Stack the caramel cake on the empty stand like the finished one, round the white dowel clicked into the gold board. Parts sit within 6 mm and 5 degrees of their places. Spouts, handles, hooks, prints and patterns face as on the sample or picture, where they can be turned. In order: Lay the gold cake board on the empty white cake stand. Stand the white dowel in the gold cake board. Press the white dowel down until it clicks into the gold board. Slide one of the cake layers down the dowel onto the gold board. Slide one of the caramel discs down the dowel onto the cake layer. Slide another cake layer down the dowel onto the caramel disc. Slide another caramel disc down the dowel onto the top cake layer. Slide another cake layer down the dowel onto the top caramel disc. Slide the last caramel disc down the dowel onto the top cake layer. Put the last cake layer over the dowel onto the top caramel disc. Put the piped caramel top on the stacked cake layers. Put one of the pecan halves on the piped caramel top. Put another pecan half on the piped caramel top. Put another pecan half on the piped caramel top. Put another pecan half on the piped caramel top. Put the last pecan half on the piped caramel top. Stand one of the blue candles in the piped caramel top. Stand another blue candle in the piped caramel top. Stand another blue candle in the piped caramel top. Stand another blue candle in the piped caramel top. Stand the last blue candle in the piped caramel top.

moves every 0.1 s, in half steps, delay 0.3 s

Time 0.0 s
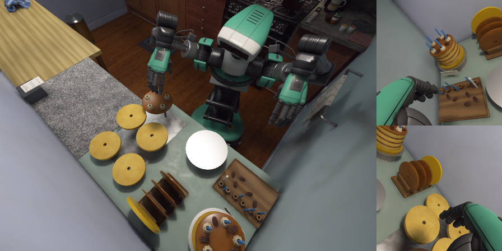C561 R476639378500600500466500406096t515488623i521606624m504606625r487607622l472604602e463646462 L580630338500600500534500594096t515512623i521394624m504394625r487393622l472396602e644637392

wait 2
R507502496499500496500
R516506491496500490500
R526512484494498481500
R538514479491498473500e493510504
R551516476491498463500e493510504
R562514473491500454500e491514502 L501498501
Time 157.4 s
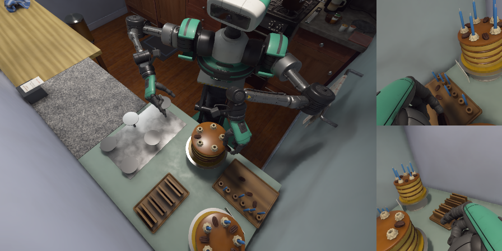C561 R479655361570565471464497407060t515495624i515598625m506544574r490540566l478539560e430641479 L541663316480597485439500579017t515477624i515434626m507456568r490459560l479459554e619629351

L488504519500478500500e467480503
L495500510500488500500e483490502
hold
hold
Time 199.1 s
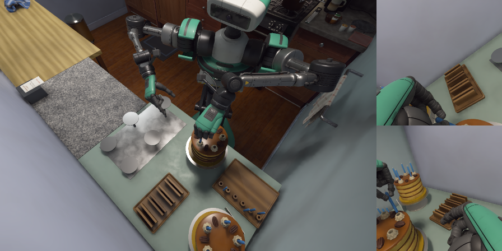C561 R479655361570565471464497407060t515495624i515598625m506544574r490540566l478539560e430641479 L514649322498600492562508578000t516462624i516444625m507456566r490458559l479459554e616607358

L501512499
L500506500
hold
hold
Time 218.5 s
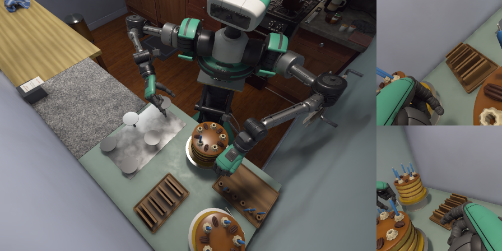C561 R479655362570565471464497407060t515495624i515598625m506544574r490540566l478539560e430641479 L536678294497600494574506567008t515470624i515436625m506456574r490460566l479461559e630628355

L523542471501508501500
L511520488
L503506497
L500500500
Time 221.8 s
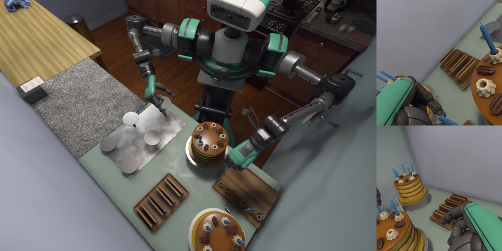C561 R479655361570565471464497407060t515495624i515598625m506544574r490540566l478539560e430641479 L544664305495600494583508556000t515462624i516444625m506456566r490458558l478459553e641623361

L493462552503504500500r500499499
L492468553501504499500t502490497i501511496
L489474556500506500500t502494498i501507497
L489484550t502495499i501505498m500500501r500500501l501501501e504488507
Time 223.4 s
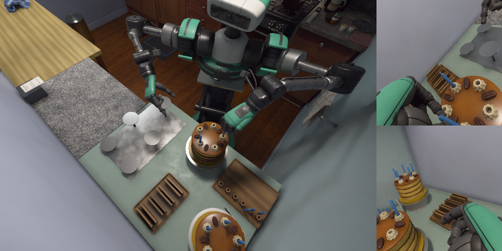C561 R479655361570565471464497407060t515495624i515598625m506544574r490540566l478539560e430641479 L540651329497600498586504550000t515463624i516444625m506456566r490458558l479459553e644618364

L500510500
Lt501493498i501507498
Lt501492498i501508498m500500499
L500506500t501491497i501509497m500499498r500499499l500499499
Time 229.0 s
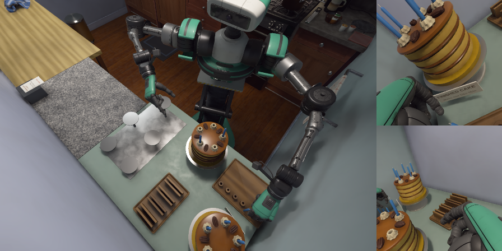C561 R479655361570565471464497407060t515495624i515598625m506544574r490540566l478539560e430641479 L567694261497600493559507580008t515470624i515436626m507457574r490459566l479461560e629638353

L500528500
L500532500
L500530500
L501524501
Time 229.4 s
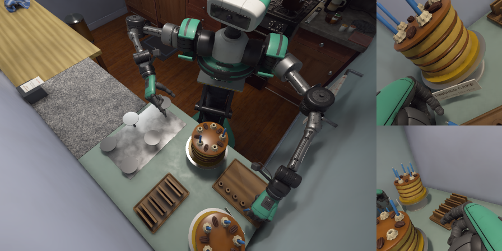C561 R479655361570565471464497407060t515495624i515598625m506544574r490540566l478539560e430641479 L567698261498600494558506581008t515470624i515436626m507457574r490459566l479461560e628639353

L501516501
L500508500
hold
hold
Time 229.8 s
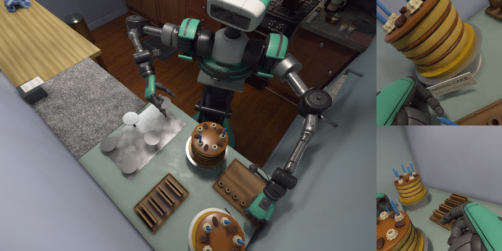C561 R479655361570565471464497407060t515495624i515598625m506544574r490540566l478539560e430641479 L567704261498600494558506581008t515470624i515436626m507457574r490459566l479461560e628642353

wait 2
Lt500497500i500504500
Lt500495500i501506500
Li501507500
Lt500496500i501507500
Lt500496500i501507500
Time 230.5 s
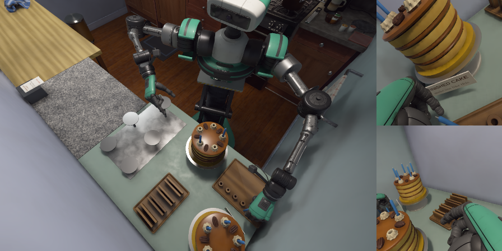C561 R479655361570565471464497407060t515495624i515598625m506544574r490540566l478539560e430641479 L567704261498600494558506581006t515469624i515438626m507457574r490459566l479461560e628642352

Lt500496500
L499500501t500496499i501506498r500500499l500500499
Lt501491497i502510496m500500498r500500497l500500498
Lt501487495i502513494m500500497l500500497
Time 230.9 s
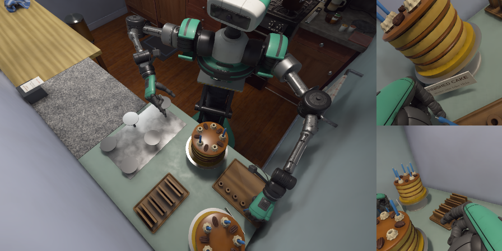C561 R479655361570565471464497407060t515495624i515598625m506544574r490540566l478539560e430641479 L567704261498600494558507581000t515465625i516445627m507457574r490459566l479461560e628642352

Lm500500497r500500497
Lt501486495i501513495m500500497r500500497l501499497
Li502513496m500500497r500500497
L501498501t501488496m500500497r500500497l501499498
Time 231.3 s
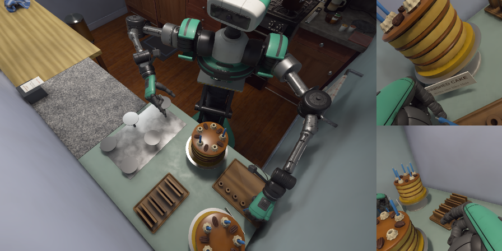C561 R479655361570565471464497407060t515495624i515598625m506544574r490540566l478539560e430641479 L567704261498600494558506581000t515464624i517446626m507457572r490459564l479461557e628642352

L501490501t502488496m500500497r500500497l500500498
L500478500500500503500
L500464500i503514495m500500497r500499497l500500498
L500452503
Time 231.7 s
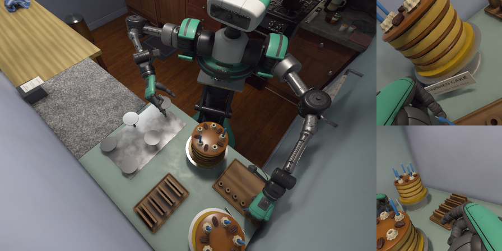C561 R479655361570565471464497407060t515495624i515598625m506544574r490540566l478539560e430641479 L567704261498600494558506581000t515463624i516446626m507457568r490459560l479460554e628642353

L497440511500502500500e513470505
L490434525500506500500m500499498r499499499l500499499e518464508
L481426542500506500500e525460513
L472422555500506500500
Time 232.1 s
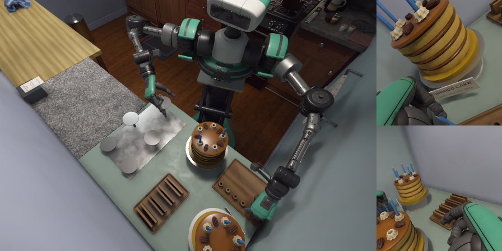C561 R479655361570565471464497407060t515495624i515598625m506544574r490540566l478539560e430641479 L566696261496600493558507581000t515463624i518446626m507457565r491459557l479460552e630638353

L463422569500506500500
L459422574501508499500
L456424580501508499500
L453428583501506501500e513464515
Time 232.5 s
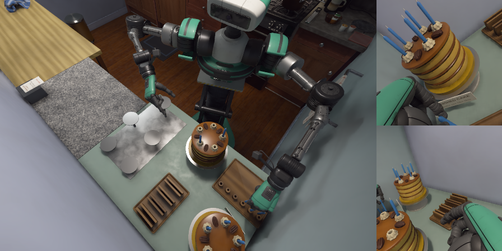C561 R479655361570565471464497407060t515495624i515598625m506544574r490540566l478539560e430641479 L562681270496600493562508578000t515463624i518446626m507456563r490458557l478459551e635630356

L452432584501506501500e508460515
L450434585503506500500
L446438587501506499500t503488496m500499499r500499499l500499499
L445442585501506499500
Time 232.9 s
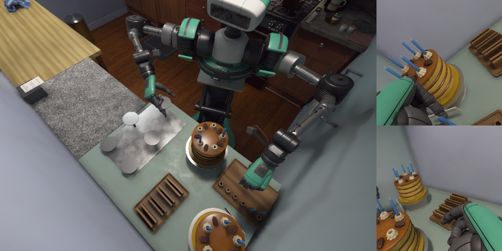C561 R479655361570565471464497407060t515495624i515598625m506544574r490540566l478539560e430641479 L553666287496600493565508575000t515463624i518446626m507456563r490458557l478459551e639623360

L446448584500506500500
L449454581501506501500
L449460578501506501500e479468503
L448466577501508499500e473466503
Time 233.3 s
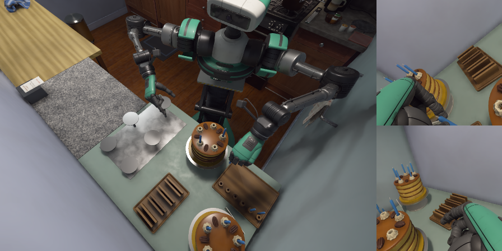C561 R479655361570565471464497407060t515495624i515598625m506544574r490540566l478539560e430641479 L542653305496600494568507573000t516464624i518446626m507455563r490457556l478458551e637616361

L442474579501508499500e469468501
L439484582500510500500e463474498
L437498579500512500500e461480495
L438516572501512501500e458488492
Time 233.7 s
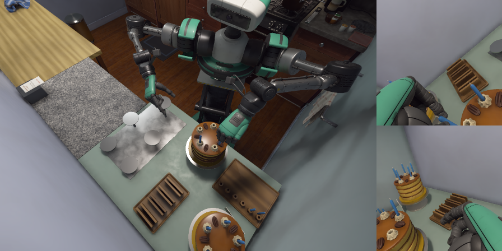C561 R479655361570565471464497407060t515495624i515598625m506544574r490540566l478539560e430641479 L531645321496600494572507569000t516464624i518446626m507455562r490457556l478458551e632610361

L454524550501510501500
L473522527501508501500
L490514509t503487496
hold
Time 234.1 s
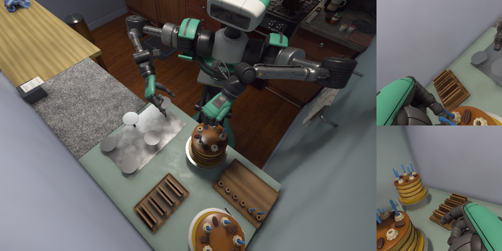C561 R479655362570565471464497407060t515495624i515598625m506544574r490540566l478539560e430641479 L518646337495600494577507564000t516464624i518446626m507455562r490457556l478458551e624607360

L500500500500500500500
hold
hold
L501502499494500503500
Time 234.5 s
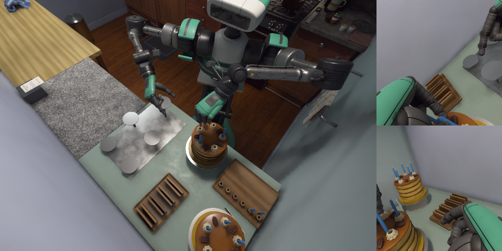C561 R479655361570565471464497407060t515495624i515598625m506544574r490540566l478539560e430641479 L515649338495600495578507562000t517464624i518446626m507455562r490457556l478458551e623607360

L503504497490500504500
L503508497491500505500
L501510499
L500512500
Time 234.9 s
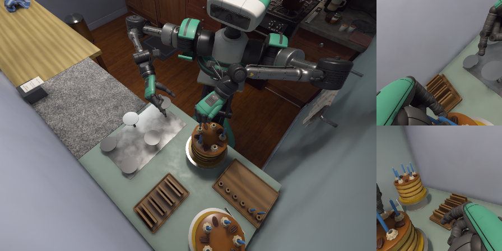C561 R479655361570565471464497407060t515495624i515598625m506544574r490540566l478539560e430641479 L515649338494600492578509561000t517464624i518446626m507455562r490457556l478458551e624607360

L500510500
L500510500t503488496
L500508500
hold
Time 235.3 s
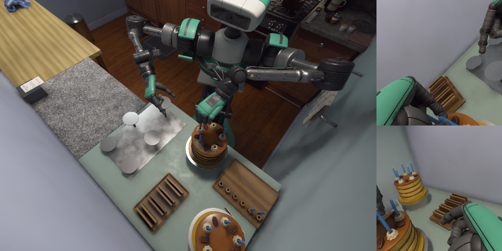C561 R479655361570565471464497407060t515495624i515598625m506544574r490540566l478539560e430641479 L515651338492599490578513561000t517464624i518446626m507455562r490457556l478458551e624608359

hold
hold
L500504500t504480492i502521490m500500501r500500501l500501501
L500506500t505472487i504530484
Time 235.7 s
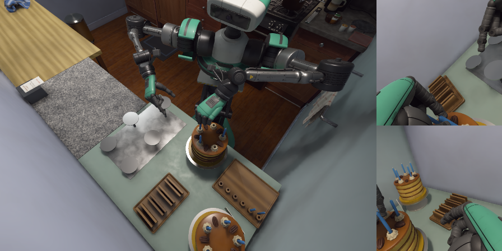C561 R479655362570565471464497407060t515495624i515598625m506544574r490540566l478539560e430641479 L515652338492599490578513561000t517464624i518446626m507455562r490457556l478458551e624609359

L501510501t505471487
L501516501t504471487i506529485r500500499l501500500
L500522500t502472487
L501526499m500500499
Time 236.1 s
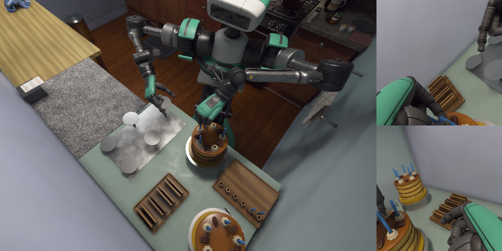C561 R479655362570565471464497407060t515495624i515598625m506544574r490540566l478539560e430641479 L515653338492599490578513561000t518463624i516447626m507455563r490457557l478459551e624609359

L501528499
L501528499e499502499
Lt500474488i506530484
hold
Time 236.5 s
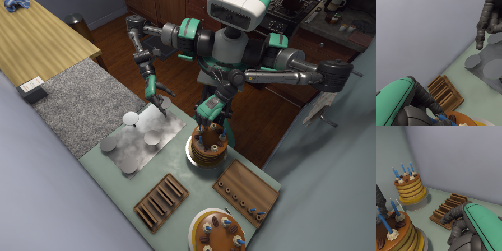C561 R479655362570565471464497407060t515495624i515598625m506544574r490540566l478539560e430641479 L515655338491599489578513561000t520462624i516446626m507455563r490457556l478459551e625610359

L500504500
L500496500t499480492i504524489
L499494499t500493498i502508497
L500494500t500501500i500499500
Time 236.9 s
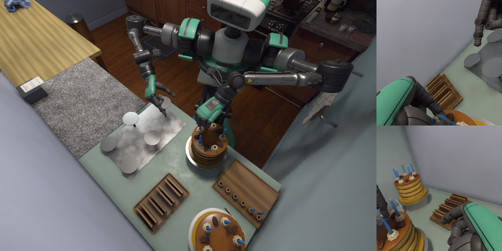C561 R479655362570565471464497407060t515495624i515598625m506544574r490540566l478539560e430641479 L515657338491599489578513561000t520462624i516446626m507455563r490457556l478459551e624610359

L500496500i499499500
Lt500501500i499499500
Lt500502499i499499499
Lt499505500i499494499m500500502r500501501l500501501
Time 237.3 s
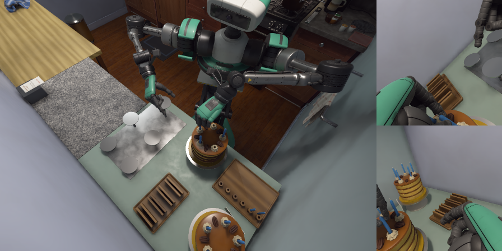C561 R479655361570565471464497407060t515495624i515598625m506544574r490540566l478539560e430641479 L515656338492599490578512561000t520464624i517444626m507455562r490457556l478459551e624609359

Lt497508500i499490499r500503503l500501504
Lt496506501i499493500m500501505r500502506l500501503
Lt497501500m500502508r500501504l501501506
L500494500t498499500i500501500m500501505r500500503
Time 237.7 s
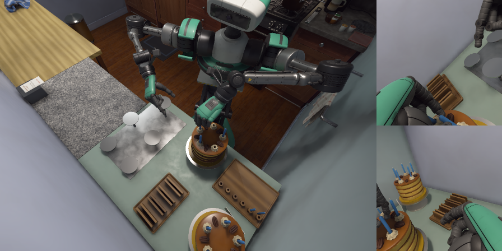C561 R479655361570565471464497407060t515495624i515598625m506544574r490540566l478539560e430641479 L515656338492599490578513561007t519469624i515439625m507455564r490459557l478459552e624609359

L500488500r500500502l501501504
L501476499m500500502r500500502l500500502
L503466497m500501503r500500502l500500501
L511472488501496499500r500500502
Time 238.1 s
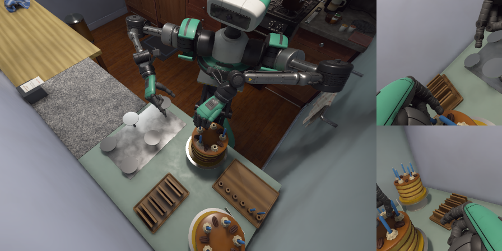C561 R479655361570565471464497407060t515495624i515598625m506544574r490540566l478539560e430641479 L515655338492599490578513561009t516470624i515436625m507456570r490460562l479461558e624609359

L520486477503492500500m499500502r500500502
L530506465506488500500r500500502
L539520454507486502500e525510504
L542528448504484502500e527514503
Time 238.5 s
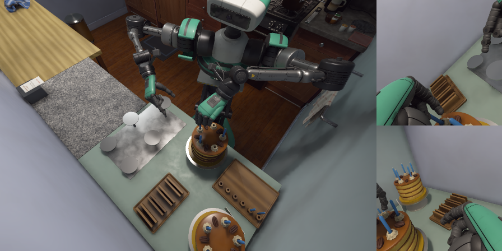C561 R479655362570565471464497407060t515495624i515598625m506544574r490540566l478539560e430641479 L517650335492599491576512563009t515470624i515436625m507457573r490460565l478461559e626608360

L542528445503486500500e525518501
L542530445503486500500
L544532444503486500500
L545532443500486500500
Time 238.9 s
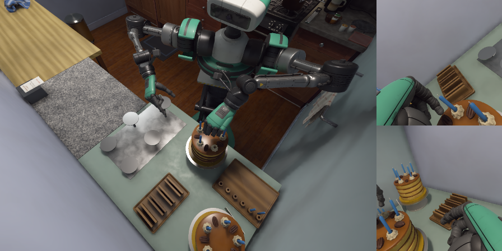C561 R479655361570565471464497407060t515495624i515598625m506544574r490540566l478539560e430641479 L526655325492599493569510571009t515470624i515436625m506457574r490460566l479461559e631611360

L547534441500486500500
L550534436499484499500
L553538433499484499500e515516502
L556542428499482499500e515516502
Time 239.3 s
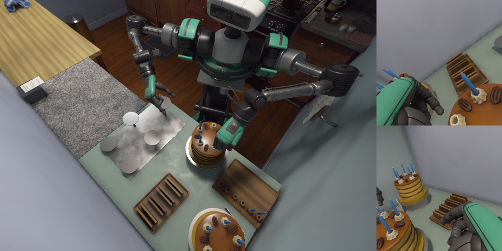C561 R479655361570565471464497407060t515495624i515598625m506544574r490540566l478539560e430641479 L535661314493600494562509578009t515470624i515436625m506457574r490460566l479461559e636617360

L559546422499482499500e510518499
L562548417499480499500
L564548415499480499500
L562550417500480497500
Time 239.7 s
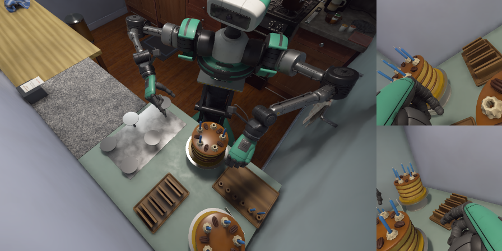C561 R479655361570565471464497407060t515495624i515598625m506544574r490540566l478539560e430641479 L547670299495600493552509585009t515470624i515436625m506457574r490460566l479461559e639620361

L561550415499480496500
L558552415497480497500
L557552416497478497500e478520485
L552552423500478497500e471520483
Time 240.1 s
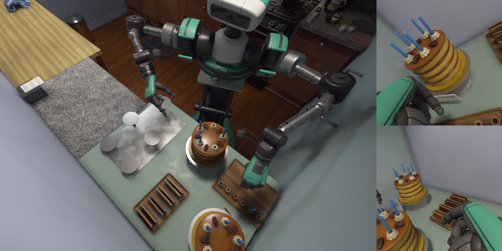C561 R479655361570565471464497407060t515495624i515598625m506544574r490540566l478539560e430641479 L560680281497600493539508592009t515470624i515436625m506457574r490460566l479461559e639626359

L543548431500480497500e467522481
L529534449499486499500e470514484
L516522470499490499500e476508489
L505506487e489506494
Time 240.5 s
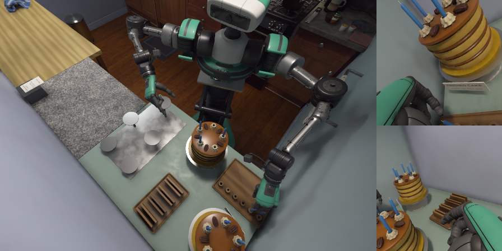C561 R479655361570565471464497407060t515495624i515598625m506544574r490540566l478539560e430641479 L571691265500600493525507596009t515470624i515436625m506457574r490460566l479461559e633631355

Le497506497
hold
hold
L499506501
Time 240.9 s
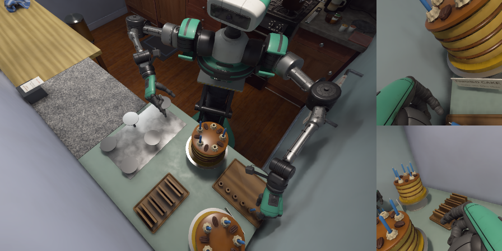C561 R479655362570565471464497407060t515495624i515598625m506544574r490540566l478539560e430641479 L574694261501600492521507597009t515470624i515436625m506457574r490460566l479461559e631632354

L499512501
L497520500
L499528499
L500532500
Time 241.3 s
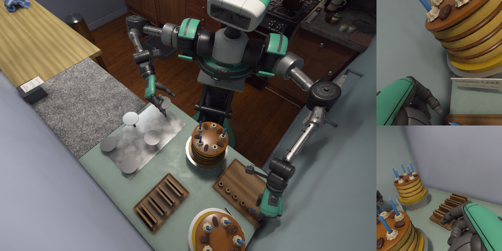C561 R479655361570565471464497407060t515495624i515598625m506544574r490540566l478539560e430641479 L573695261501600492521507597009t515470624i515436625m506457574r490460566l479461559e631632354

L500530500
L500524500
L500516500
L501508501
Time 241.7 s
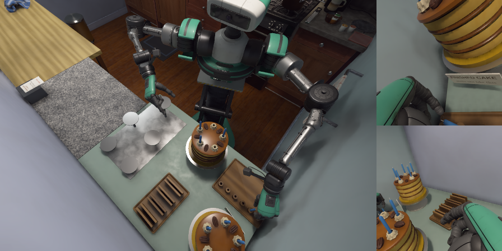C561 R479655361570565471464497407060t515495624i515598625m506544574r490540566l478539560e430641479 L573702261501600492521507597009t515470624i515436625m506457574r490460566l479461559e630635353

hold
hold
hold
hold
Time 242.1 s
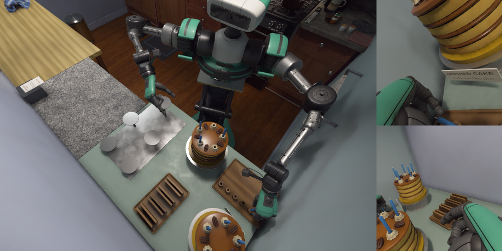C561 R479655361570565471464497407060t515495624i515598625m506544574r490540566l478539560e430641479 L573704261501600492521507597009t515470624i515436625m506457574r490460566l479461559e629636353

Lt499498500i500503500
Lt500496500i501505500
Lt500496500
Lt500496500i500505500
Lt500496500i500505500
Lt500496500i500505500
Lt500496500i501506500
